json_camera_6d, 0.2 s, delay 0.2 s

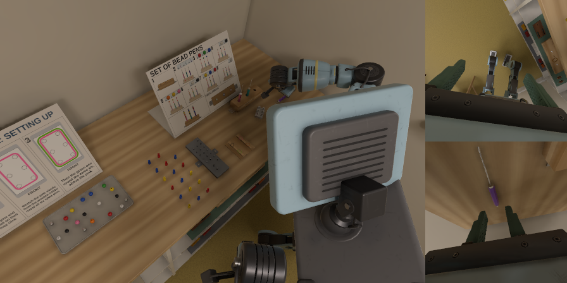R 334 -232 1263, 34 13 93, -69 -64 34, 34. L 65 324 630, -8 54 83, 10 -83 55, 110. Base. Camera 1741, 8 -55 -83
{"right": {"position": [0.334, -0.232, 1.263], "rotation": [-0.635, 0.761, 0.130, -0.691, -0.636, 0.343], "gripper": 0.034}, "left": {"position": [0.065, 0.324, 0.630], "rotation": [-0.992, -0.126, -0.013, 0.098, -0.829, 0.550], "gripper": 0.110}, "base": [0.000, 0.000, 0.000]}

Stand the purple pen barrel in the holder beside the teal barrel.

{"right": {"position": [0.334, -0.225, 1.273], "rotation": [-0.640, 0.757, 0.132, -0.685, -0.640, 0.348], "gripper": 0.030}, "left": {"position": [0.066, 0.324, 0.630], "rotation": [-0.992, -0.126, -0.014, 0.098, -0.829, 0.550], "gripper": 0.110}, "base": [0.000, 0.000, 0.000]}
